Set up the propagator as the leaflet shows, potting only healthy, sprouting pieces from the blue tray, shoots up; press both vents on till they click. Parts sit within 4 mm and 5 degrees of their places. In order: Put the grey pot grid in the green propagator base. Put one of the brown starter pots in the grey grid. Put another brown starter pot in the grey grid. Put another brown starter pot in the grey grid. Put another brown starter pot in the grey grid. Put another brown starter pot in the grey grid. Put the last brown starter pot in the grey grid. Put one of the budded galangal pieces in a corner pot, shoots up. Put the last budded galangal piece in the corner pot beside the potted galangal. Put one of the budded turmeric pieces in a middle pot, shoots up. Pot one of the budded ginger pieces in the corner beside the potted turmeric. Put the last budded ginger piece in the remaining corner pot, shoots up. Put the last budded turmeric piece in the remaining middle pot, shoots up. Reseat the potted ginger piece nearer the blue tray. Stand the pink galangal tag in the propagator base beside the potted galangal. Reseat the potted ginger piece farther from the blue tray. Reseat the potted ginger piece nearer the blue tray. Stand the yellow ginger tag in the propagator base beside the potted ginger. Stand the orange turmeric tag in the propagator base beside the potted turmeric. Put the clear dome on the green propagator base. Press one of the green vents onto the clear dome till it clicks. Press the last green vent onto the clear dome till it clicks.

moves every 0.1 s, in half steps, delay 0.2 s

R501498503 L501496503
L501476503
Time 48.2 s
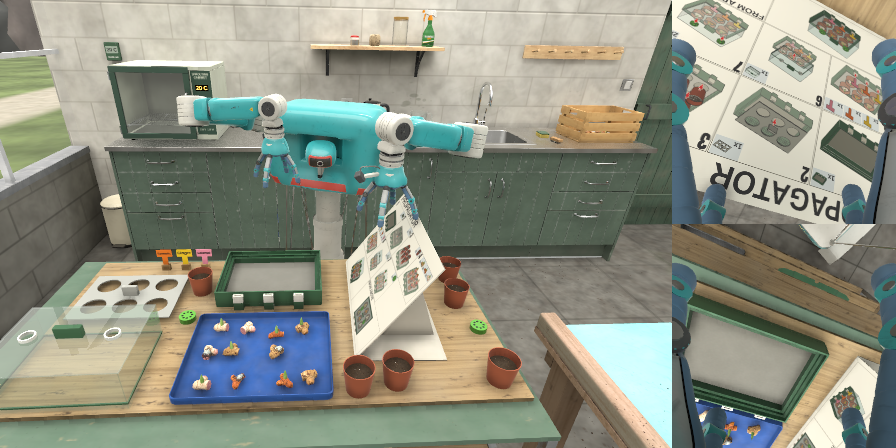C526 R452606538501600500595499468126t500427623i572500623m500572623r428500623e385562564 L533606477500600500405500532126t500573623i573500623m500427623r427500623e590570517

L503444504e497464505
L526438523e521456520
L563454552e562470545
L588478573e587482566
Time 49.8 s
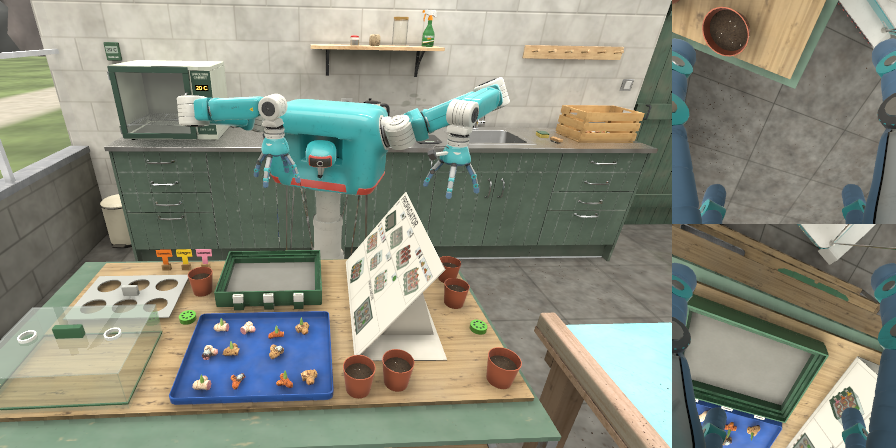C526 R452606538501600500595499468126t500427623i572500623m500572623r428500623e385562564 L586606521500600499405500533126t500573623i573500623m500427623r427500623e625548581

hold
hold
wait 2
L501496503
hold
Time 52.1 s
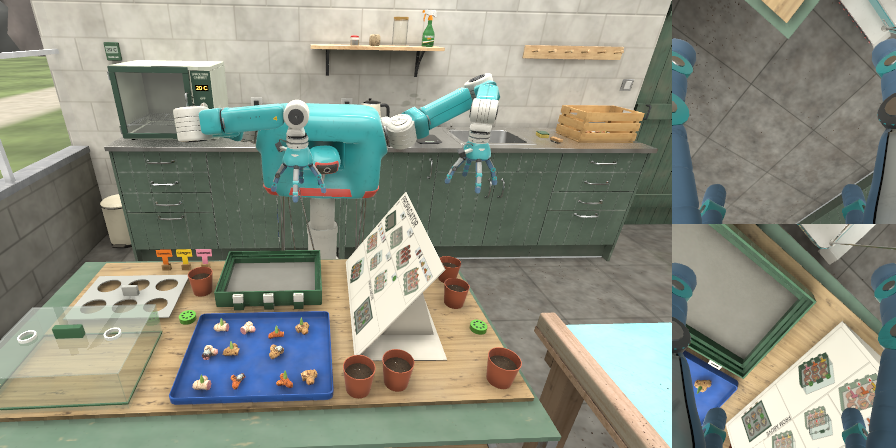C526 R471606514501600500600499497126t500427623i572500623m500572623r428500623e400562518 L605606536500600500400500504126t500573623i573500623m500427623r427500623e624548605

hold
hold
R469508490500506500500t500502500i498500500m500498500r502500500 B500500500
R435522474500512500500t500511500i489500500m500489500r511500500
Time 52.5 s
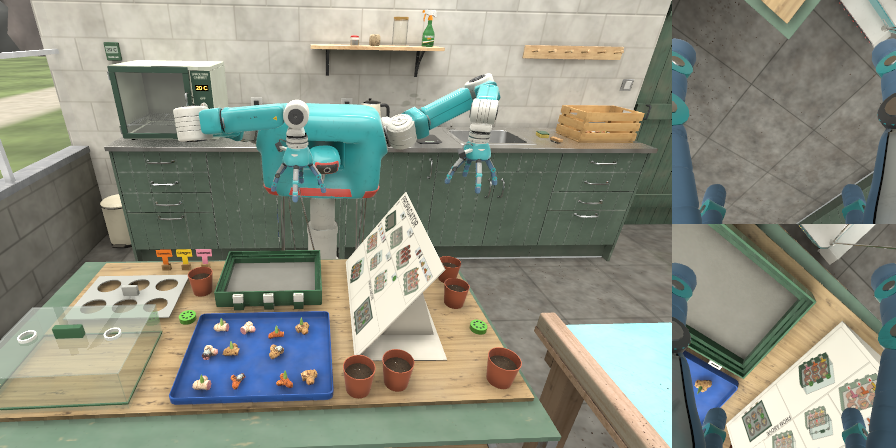C526 R471606513501600501600499497126t500427623i572500623m500572623r428500623e400562519 L605606536500600500400500504126t500573623i573500623m500427623r427500623e624548605

R407532458500516500500t500512500i488500500m500488500r512500500
R392536455500518500500t500510499i489500499m500489499r511500499
R388538455500520500500t500507499i490500499m500490499r510500499
R389540453500520500500t500506500i489500500m500489500r511500500
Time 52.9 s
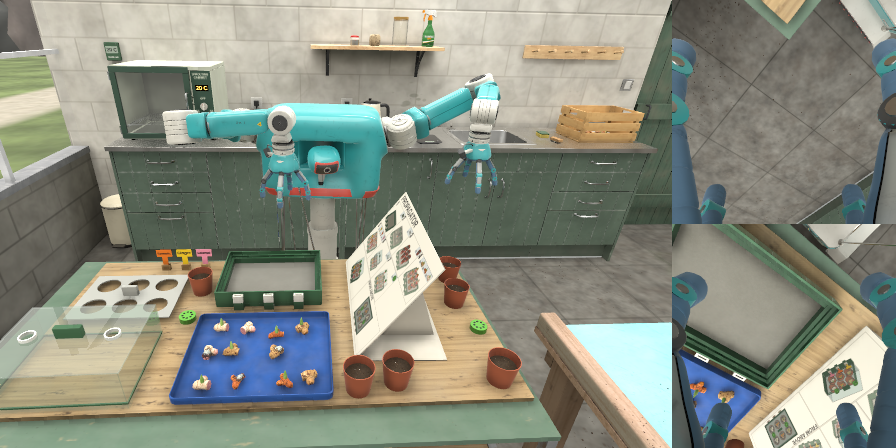C526 R456612506501600501599499487110t500438624i562500624m500562624r438500624e383568523 L604606535500600500400500504126t500573623i573500623m500427623r427500623e624548605

R387540452499520502500t500505500i488500500m500488500r512500500
R389540453499520502500t500506500i488500500m500488500r512500500
R389538453500520500500t500507500i488500500m500488500r512500500e447510544
R389538453500520500500t500508500i488500500m500488500r512500500
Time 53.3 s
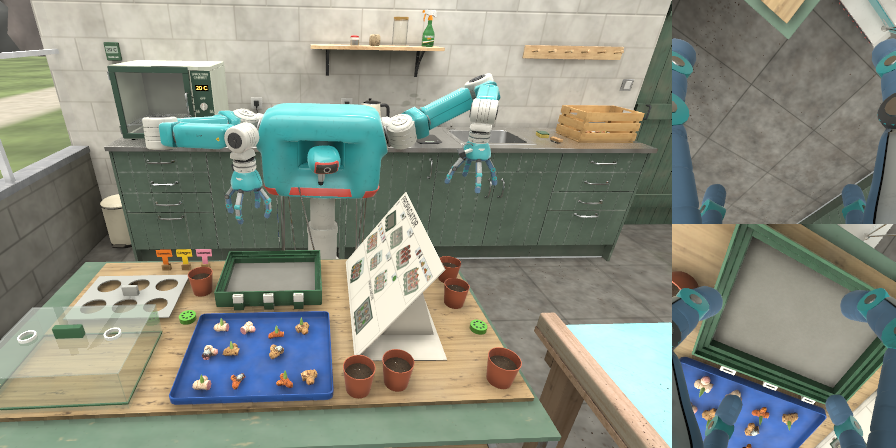C526 R431621496501600500596500472091t500445623i549500623m500549623r451500623e367573533 L605606536500600500400500504126t500573623i573500623m500427623r427500623e624548605

R389538453499520502500t500509500i488500500m500488500r512500500
R388540450499518502500t500509500i489500500m500489500r511500500
R386540449499520502500t500510500i495500500m500495500r505500500
R387540452499520502500t500512500i495500500m500495500r505500500
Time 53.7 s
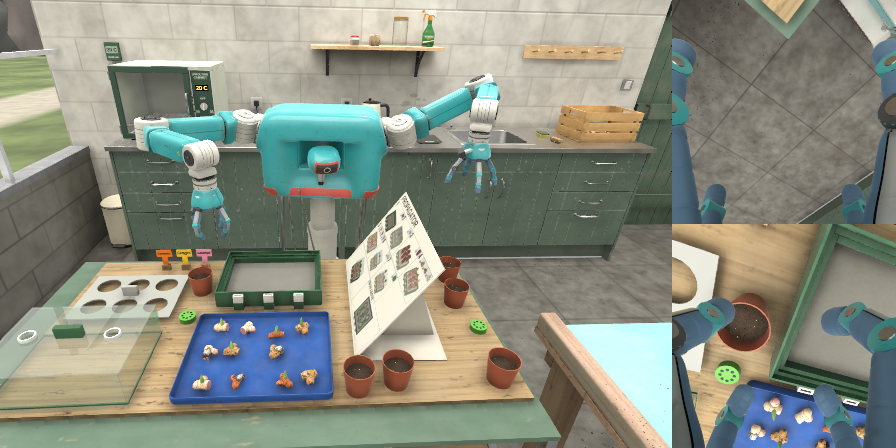C526 R406631485500600501591500458067t500455623i536500623m500536623r464500623e358576541 L605606536500600500400500504126t500573623i573500623m500427623r427500623e624548605

R387540452499520502500t500506500i499500500m500499500r501500500
R390538451497520501500t500508498i485500496m500485496r515500496
R393536453497518501500t500503500i499500500m500499500r501500500
R402532458499516502500t500507498i490500497m500490497r510500497e521518475
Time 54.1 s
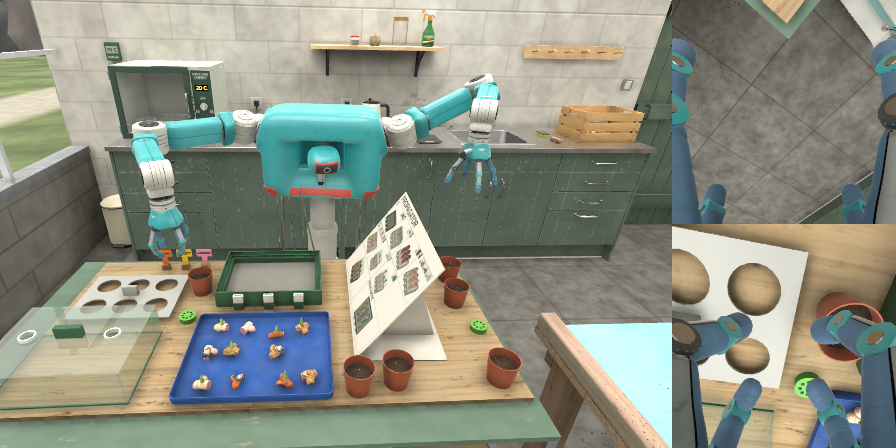C526 R381640474500600501583500444051t500466623i531500623m500531623r469500623e357581542 L605606536500600500400500504126t500573623i573500623m500427623r427500623e624548605

R422524467499514502500t500516495i483500492m500483492r517500492e523514474
R450514475497510501500t500501501i505500501m500505501r495500501e520510479
R474508488t500496502e511510488
Ri514500505m500514505r486500505e503506495
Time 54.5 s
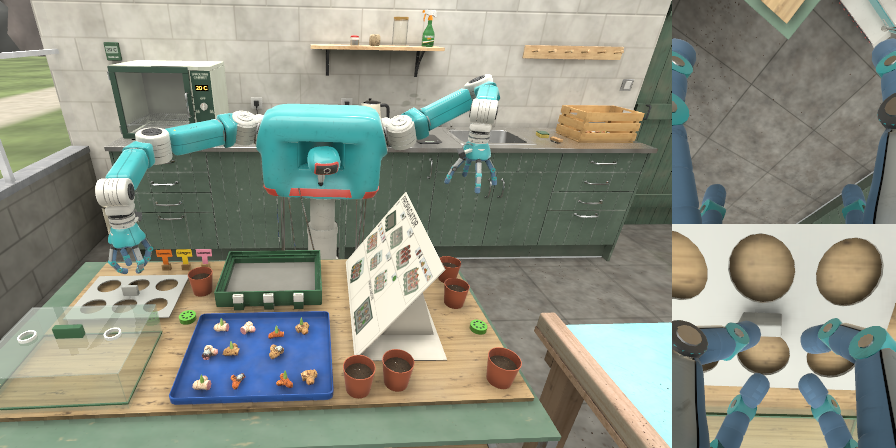C526 R361647466500600500576500435025t500478620i516500618m500516618r484500618e362585537 L605606536500600500400500504126t500573623i573500623m500427623r427500623e624548605

hold
hold
hold
hold
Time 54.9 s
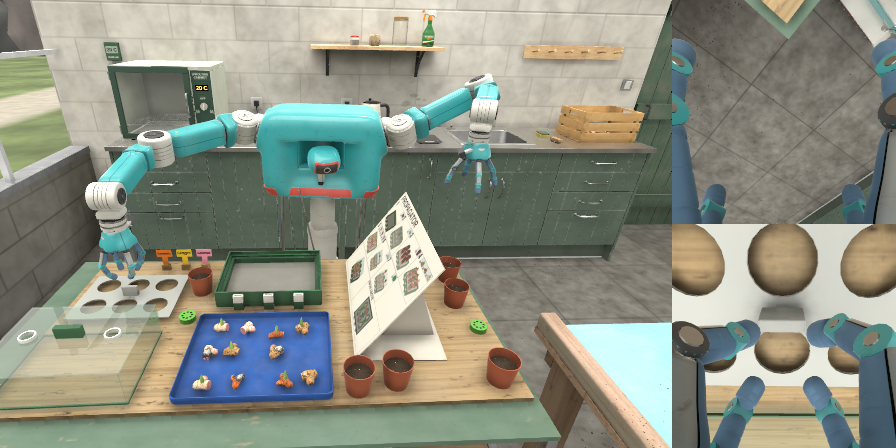C526 R359648465500600500575500434045t500471623i529500623m500529623r471500623e362585537 L605606536500600500400500504126t500573623i573500623m500427623r427500623e624548605

R499494502
hold
hold
R502496501
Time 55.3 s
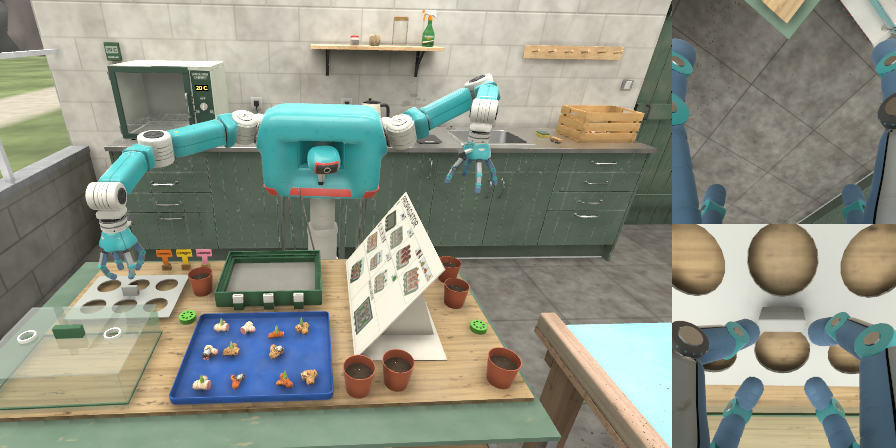C526 R359648465500600499575500434046t500470623i529500623m500529623r471500623e362585537 L605606536500600500400500504126t500573623i573500623m500427623r427500623e624548605

hold
hold
R501534503t500504500i495500500m500495500r505500500
R500568504502502501500
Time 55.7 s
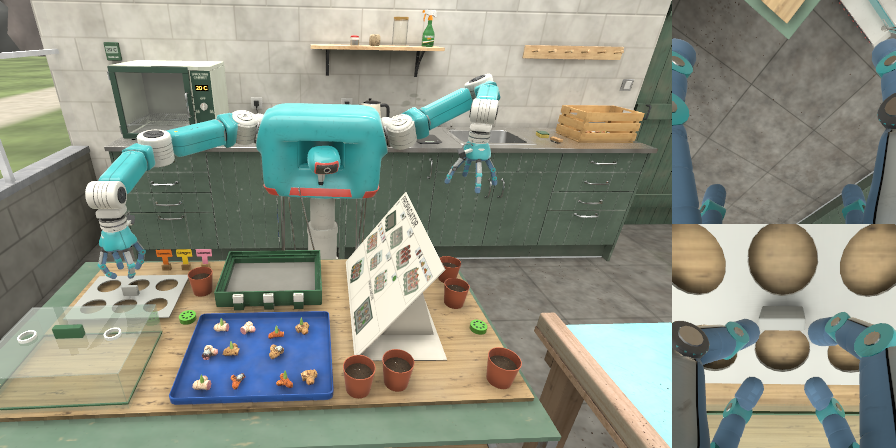C526 R359647465500600499575500434046t500470623i529500623m500529623r471500623e362585537 L605606536500600500400500504126t500573623i573500623m500427623r427500623e624548605

R498572504t500504500i495500500m500495500r505500500
R499556502t500504500i495500500m500495500r505500500
R499530502t500504500i495500500m500495500r505500500
R499506502t500504500i495500500m500495500r505500500
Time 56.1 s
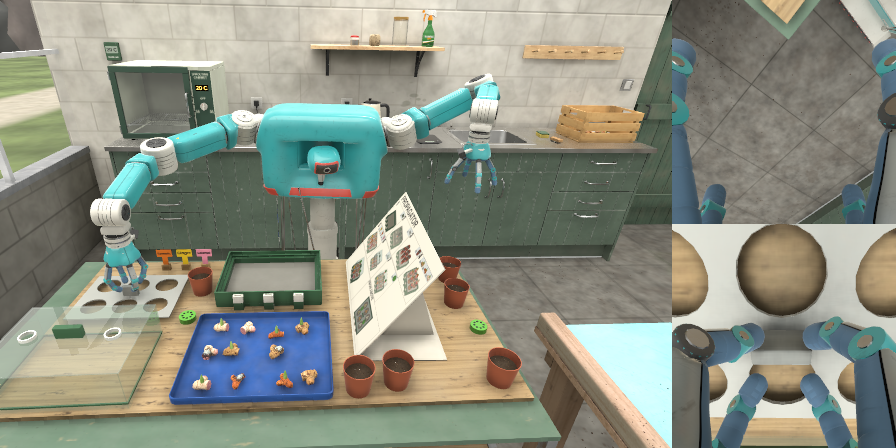C526 R359662465500600501575501434036t500475623i524500623m500524623r476500623e364593536 L605606536500600500400500504126t500573623i573500623m500427623r427500623e624548605

Rt500504500i495500500m500495500r505500500
Rt500504500i495500500m500495500r505500500
Rt500504500i495500500m500495500r505500500
Rt500504500i495500500m500495500r505500500
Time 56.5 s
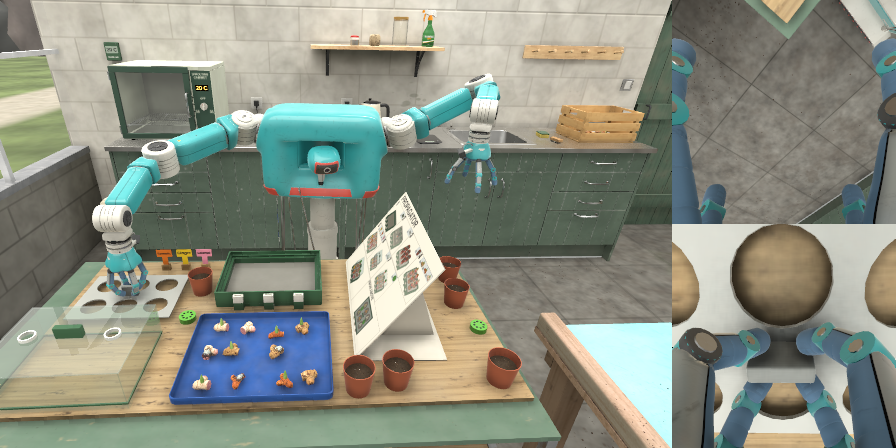C526 R359663465500600500575501433025t500480623i519500623m500519623r481500623e365593536 L605606536500600500400500504126t500573623i573500623m500427623r427500623e624548605

Rt500504500m500495500r506500500
Rt500505500i500500499m500499499r501500499
Rt500502499i494500497m500495497r505500497
Rt500506497i487500494m500488494r511500494
Rt500510494i482500491m500482491r517500491
Rm500483491r517500491
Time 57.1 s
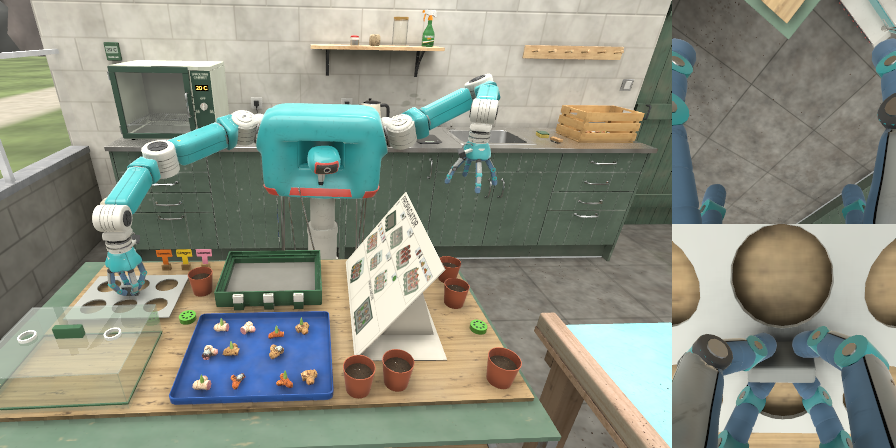C526 R359663465500600500575501433017t500484623i515500623m500515623r485500623e365593536 L605606536500600500400500504126t500573623i573500623m500427623r427500623e624548605

R502492501
R502466501
R506434501
R521408507e479450514
R543400512e480446512
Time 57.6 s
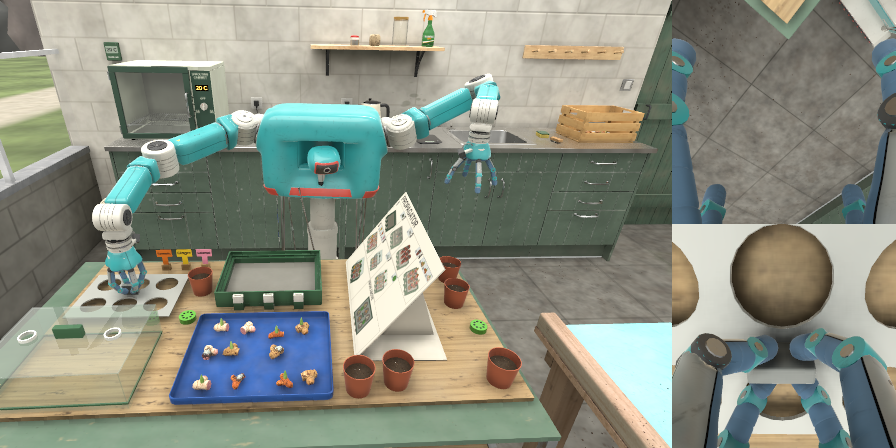C526 R359659465500600500575501433016t500485622i515500623m500514623r486500623e363590537 L605606536500600500400500504126t500573623i573500623m500427623r427500623e624548605

R570414518e485452510
R594438524501500498500
R606464528
R612484529
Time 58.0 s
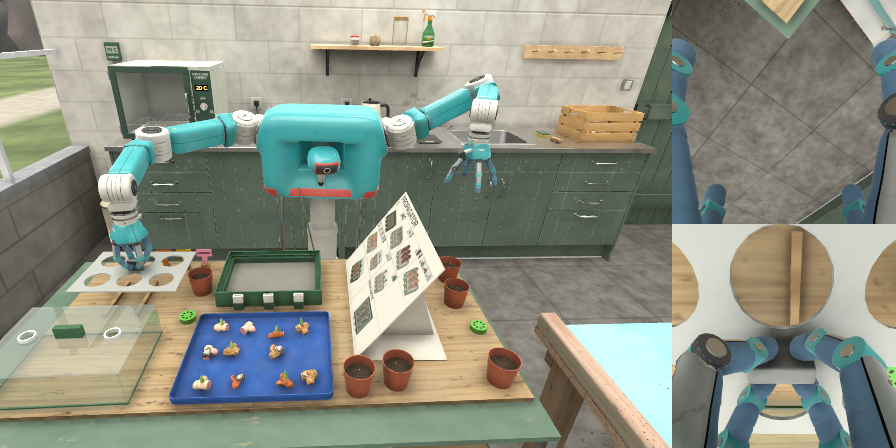C526 R372640468499600500575501434015t500485622i515500623m500514623r486500623e360580539 L605606536500600500400500504126t500573623i573500623m500427623r427500623e624549605

R616500529
R617508527
R614510528e527508476
R614510528e534508471
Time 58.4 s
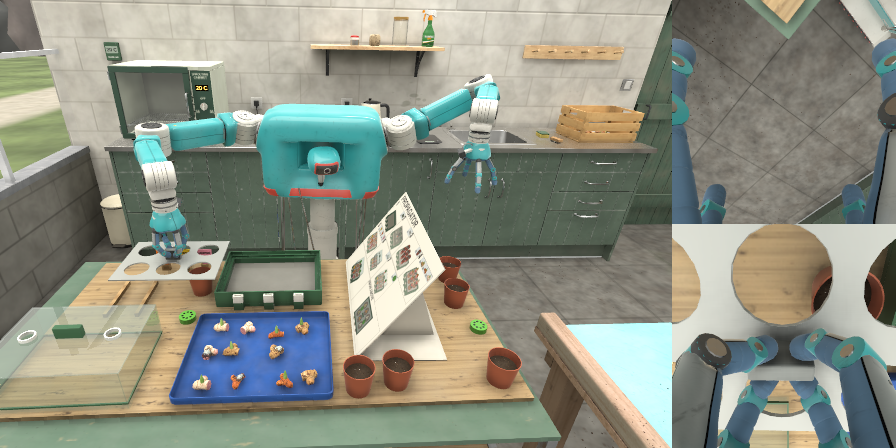C526 R396638474499600500575501434015t500485622i515500623m500514622r487500622e362580536 L605606536500600500400500504126t500573623i573500623m500427623r427500623e624549605

R614512528e541506467
R614514528
R614510528
R612510529
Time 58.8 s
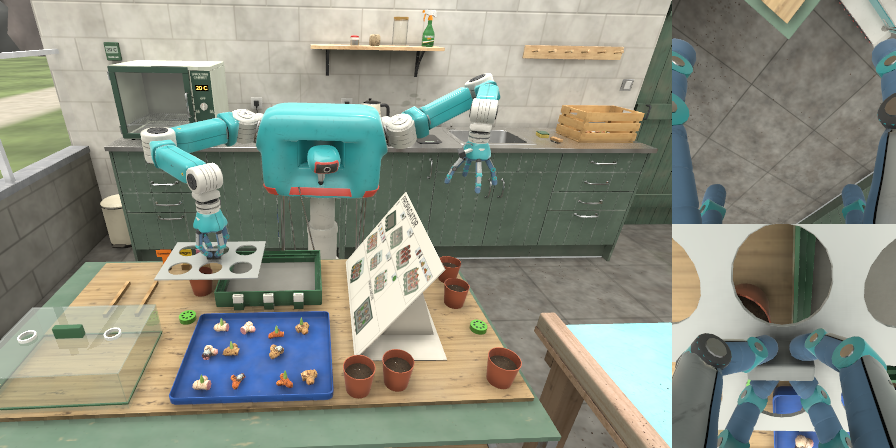C526 R422641480500600500575501434015t500485622i514500623m500514622r487500622e372582529 L605606536500600500400500504126t500573623i573500623m500427623r427500623e624548605

R606510528499500497500
R594512524
R567516518
R540516510
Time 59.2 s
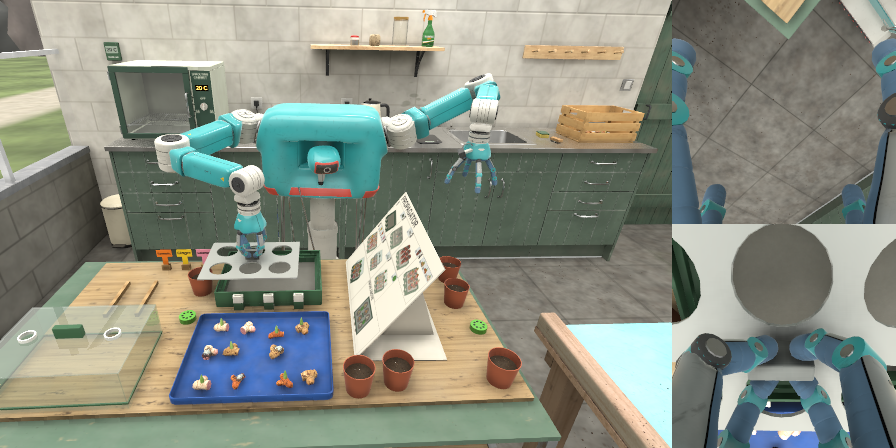C526 R446644486500600500575500434015t500485622i514500623m500513622r487500622e385586522 L605606536500600500400500504126t500573623i573500623m500427623r427500623e624548605

R516510504
hold
Rt500510495r514500493
hold
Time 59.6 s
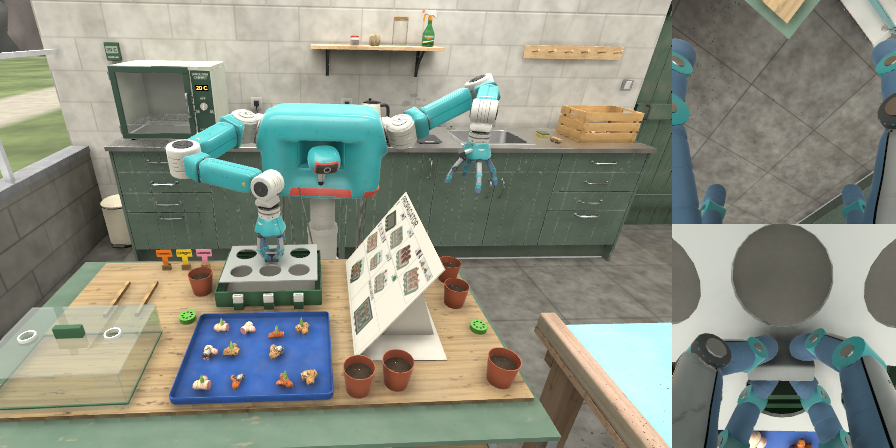C526 R453648487500600501575500433015t500485622i515500623m500513622r487500622e389588520 L605606536500600500400500504126t500573623i573500623m500427623r427500623e624548605

R501500503
R502512501496498500500m501485492
R504526497492498498500
R504526497
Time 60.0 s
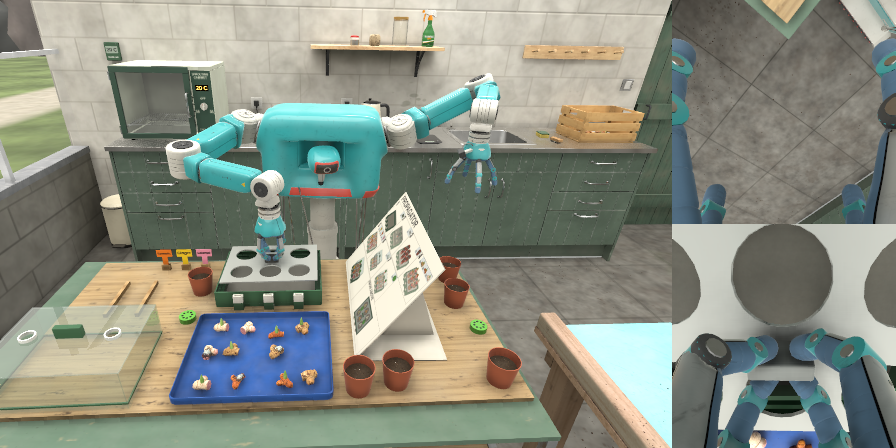C526 R454648487501600500575500434015t500485622i514500623m500514622r487500623e389589520 L605606536500600500400500504126t500573623i573500623m500427623r427500623e624548605

R500520500e499508502
R495512504498500499500e497500501
R492502507
R494498506500500500500
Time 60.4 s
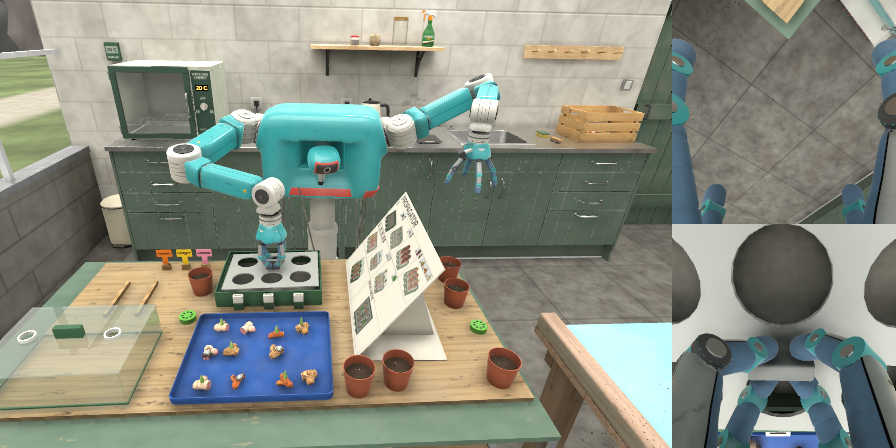C526 R454654487501600497575497434015t500485622i514500623m500514622r487500623e389591521 L605606536500600500400500504126t500573623i573500623m500427623r427500623e624548605

R498500504501500503500
R499504502503500504500m501485492
R502508501504500505500m501485492
R503508499505500503500m501485492
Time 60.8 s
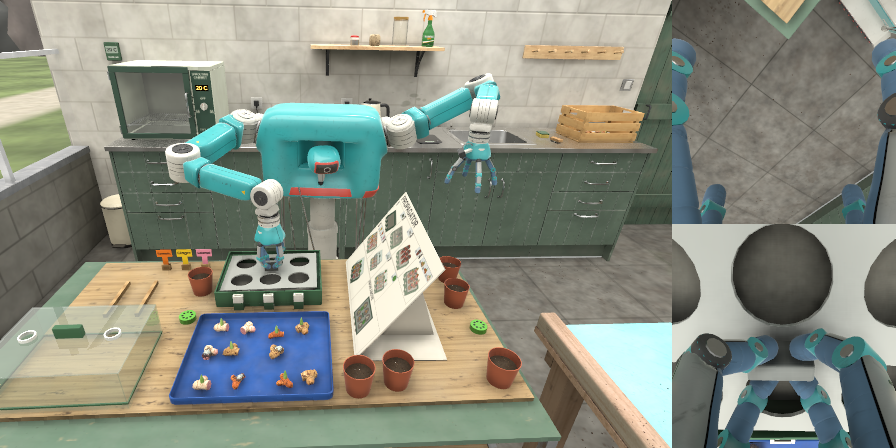C526 R453655487500600497575498434015t500485622i514500623m500514622r487500623e389591521 L605606536500600500400500504126t500573623i573500623m500427623r427500623e624548605

R503504499m501485492
R502502501m501485492
R502500501t500510494m501485492
Rm501486493
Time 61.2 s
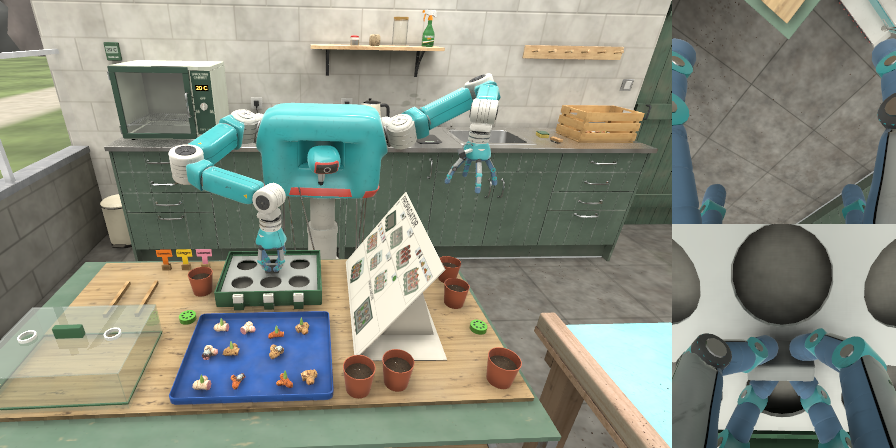C526 R453657487499600500575501434015t500485622i514500623m500514622r487500623e391592520 L605606536500600500400500504126t500573623i573500623m500427623r427500623e624548605

Rm501486493
Rm501486493
Rm502486493
Rt500505498i492500497m501492497r507500497
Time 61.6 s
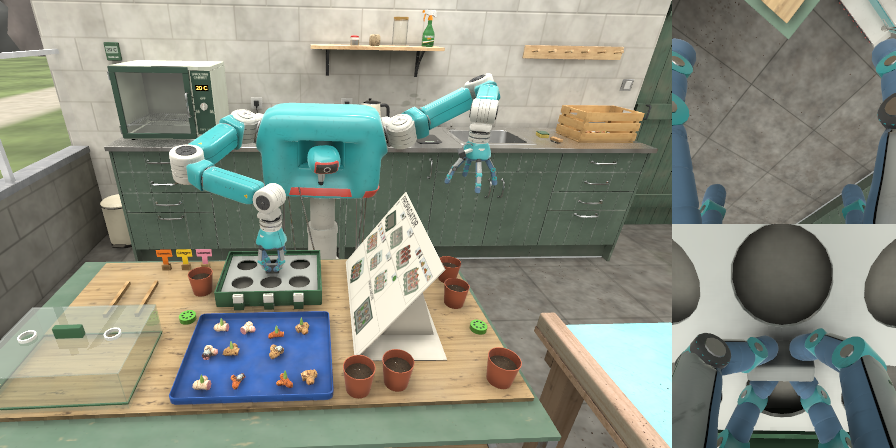C526 R453657487499600500575501434015t500485622i514500623m500514622r487500623e391592520 L605606536500600500400500504126t500573623i573500623m500427623r427500623e624548605

R499498502t500500501i499500500m500499500r501500500
Rt500498500i501500500m500501500r499500500
R499498502t500497500i503500500m500503500r497500500
R499490502t500496499i504500499m500504499r496500499
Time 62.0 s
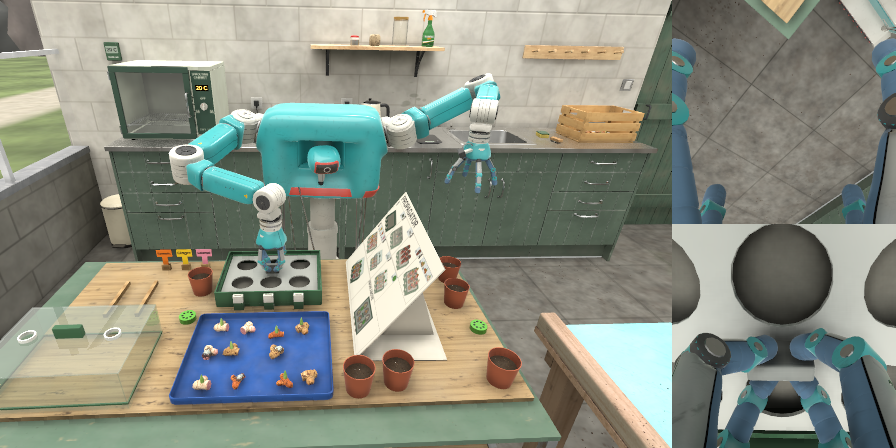C526 R453657487499600500575500434017t500484623i515500623m500514623r486500623e391592520 L605606536500600500400500504126t500573623i573500623m500427623r427500623e624548605

R499480502t500492500i509500500m500510500r490500500
R492466498t500483500i519500499m500519499r480500499
R473452495t500477501i524500500m500524500r475500500
R443454487t500477500i524500500m500524500r476500500
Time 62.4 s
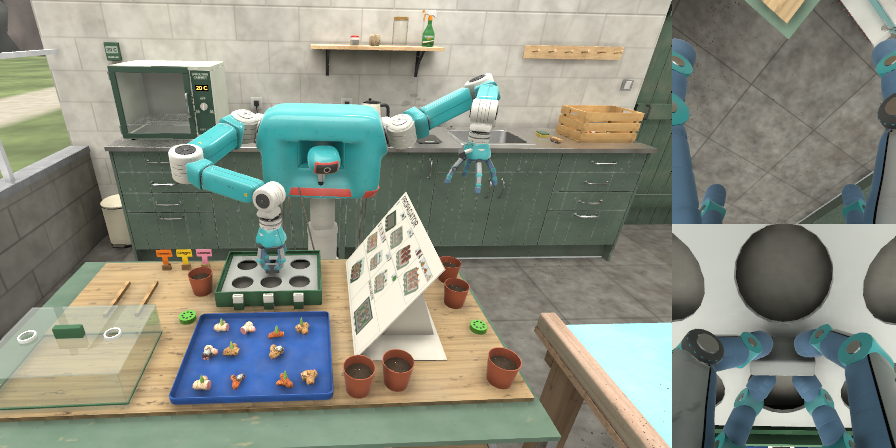C526 R453654487499600500575501434030t500478622i521500623m500521623r480500623e390590520 L605606536500600500400500504126t500573623i573500623m500427623r427500623e624548605

R407472479t500486500i516500500
R385488474t500493500
R378494472m500504500r496500500
R383498473
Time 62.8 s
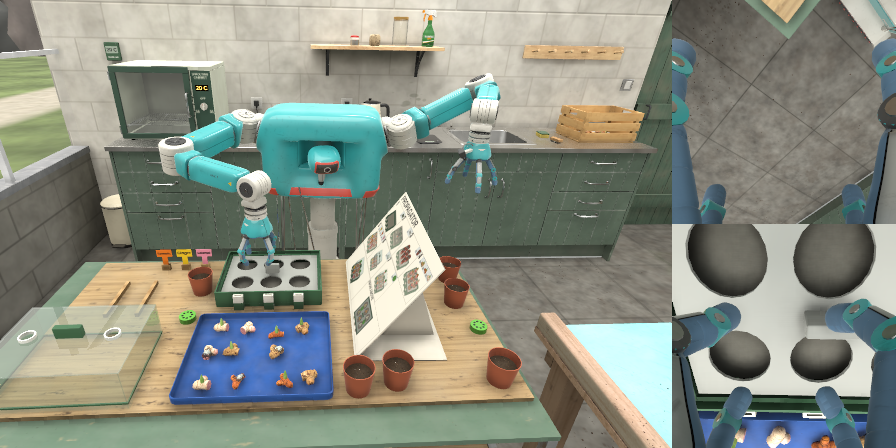C526 R438647483499600500575500434078t500454623i546500623m500545623r455500623e377586526 L605606536500600500400500504126t500573623i573500623m500427623r427500623e624548605

R391498475e456490531
R407498479502500501500e464490528
R431496485e480494516
R459498491500500500500e487498511 Le500502500
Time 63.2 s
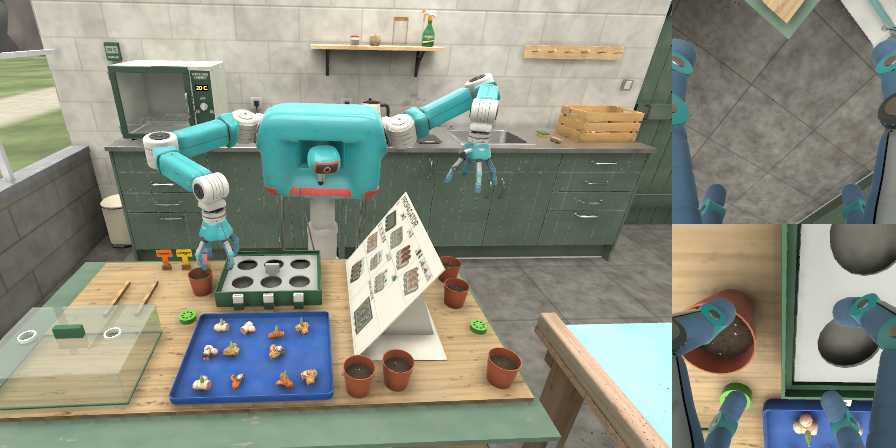C526 R412647477499600500575501434081t500453623i547500623m500547623r453500623e366584533 L605606536500600500400500504126t500573623i573500623m500427623r427500623e624547605

R484496496
hold
hold
hold
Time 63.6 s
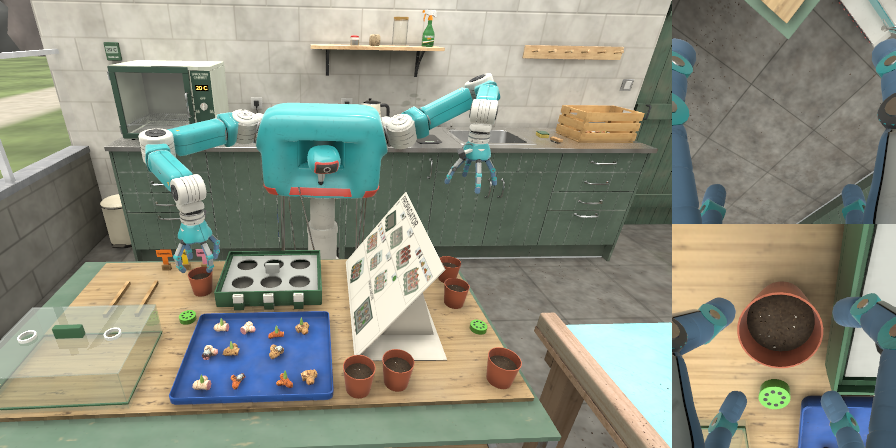C526 R405647476500600500575500434081t500453623i547500623m500547623r453500623e364584535 L605606536500600500400500504126t500573623i573500623m500427623r427500623e624548605

R499528502t500505500i495500500m500495500r505500500
R498558504
R497560505t500505500i495500500m500495500r505500500
R498546504t500505500i495500500m500495500r505500500
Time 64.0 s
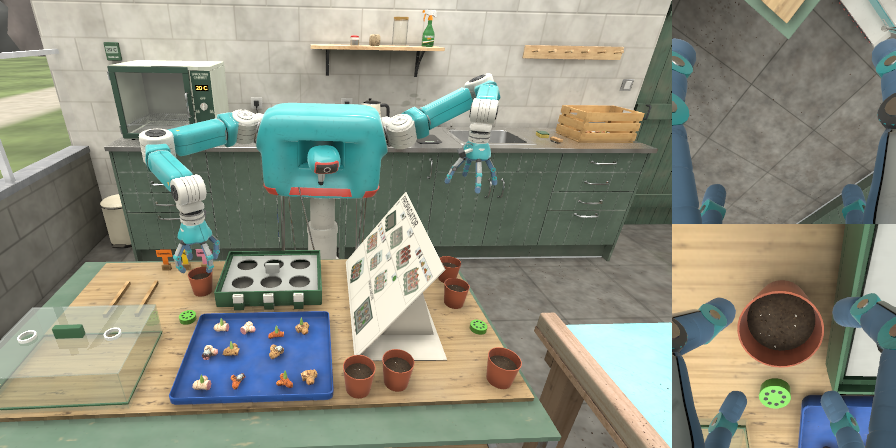C526 R405651476499600500575501434078t500455623i546500623m500546623r454500623e365587535 L605606536500600500400500504126t500573623i573500623m500427623r427500623e624548605

R499524502498500499500t500505500i495500500m500495500r505500500
Rt500505500i495500500m500495500r505500500
Rt500505500i495500500m500495500r505500500
Rt500505500i495500500m500495500r505500500
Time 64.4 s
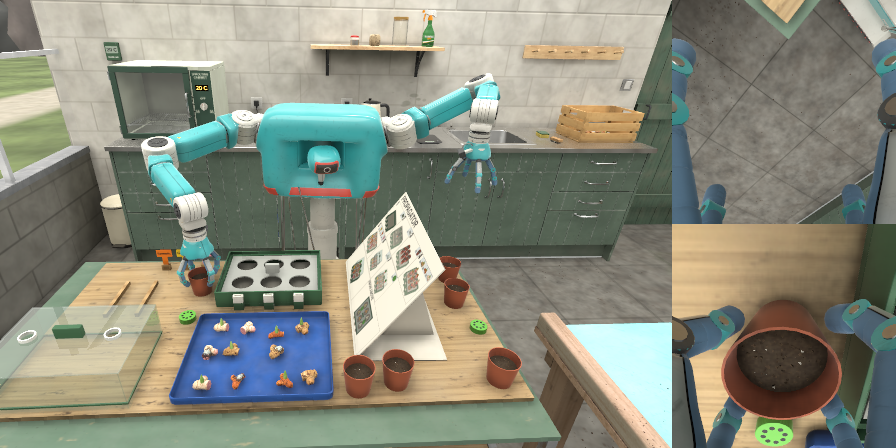C526 R404660476500600500575500434066t500461623i540500623m500540623r460500623e365590535 L605606536500600500400500504126t500573623i573500623m500427623r427500623e624548605

Rt500501500i495500500m500499500r505500500
Rt500502500i497500500m500497500r503500500
Rt500507498i491500498m500490498r509500498
R499498502t500512497i484500496m500483496r516500496
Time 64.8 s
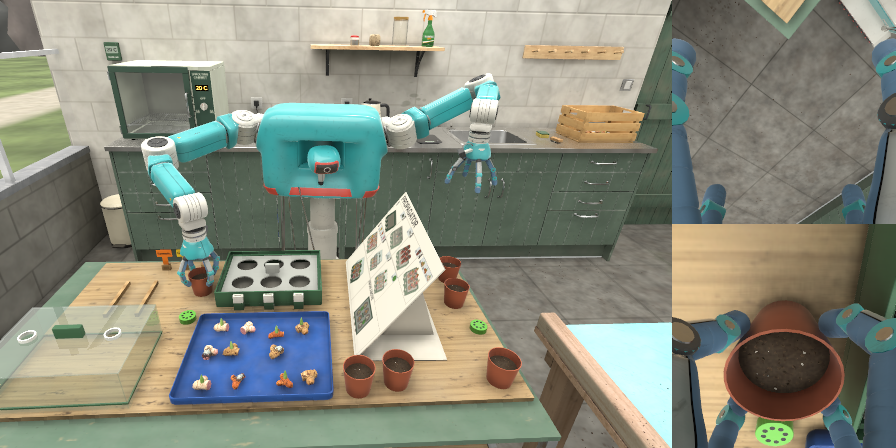C526 R404660476500600500575500434062t500463624i537500623m500538623r462500623e365590535 L605606536500600500400500504126t500573623i573500623m500427623r427500623e624548605

Rt500513496i483500495m500482495r518500495
hold
hold
R502466501
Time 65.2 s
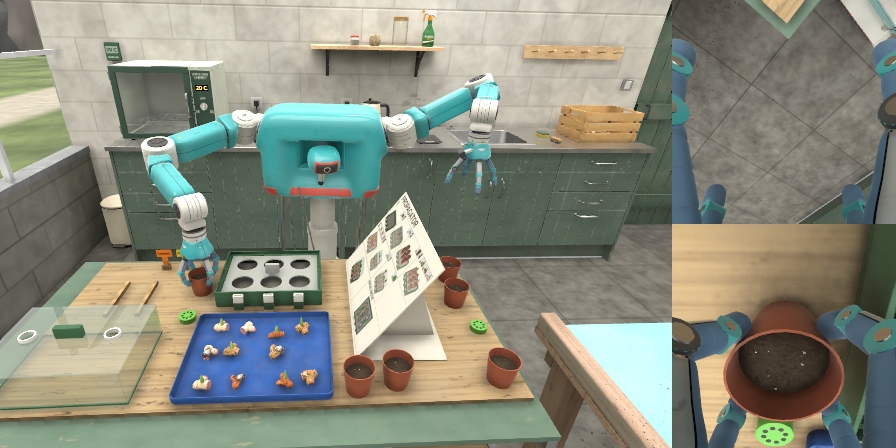C526 R404660476500600500575500434059t500464623i536500623m500536623r464500623e365590535 L605606536500600500400500504126t500573623i573500623m500427623r427500623e624548605

R506434501
R523412499
R547410498e516456484
R577434496500502500500
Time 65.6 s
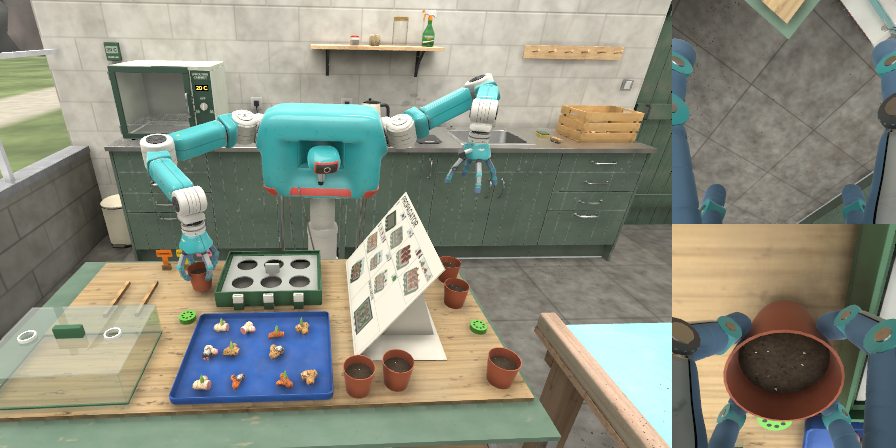C526 R405651476500600500575500434059t500464623i536500623m500536623r464500623e365585535 L605606536500600500400500504126t500573623i573500623m500427623r427500623e624548605

R600470495
R603500495
R590520494
R557532497
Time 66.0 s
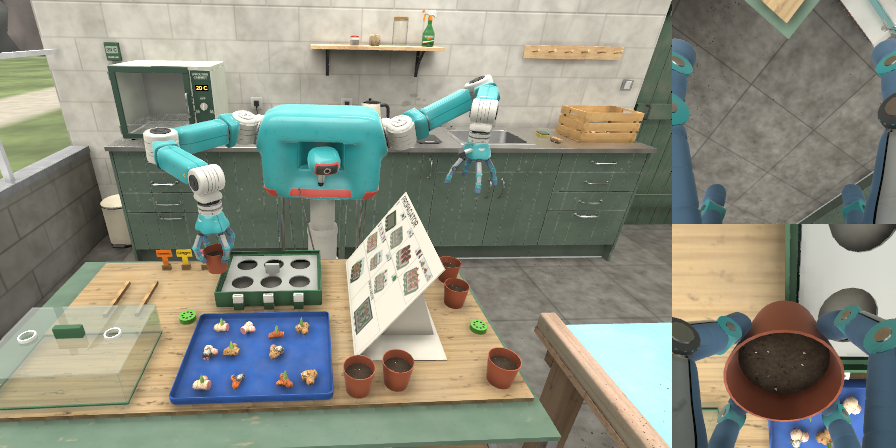C526 R423640475500600500575500434059t500464623i536500623m500536623r464500623e375582527 L605606536500600500400500504126t500573623i573500623m500427623r427500623e624549605

R524532502
R505520503
hold
hold
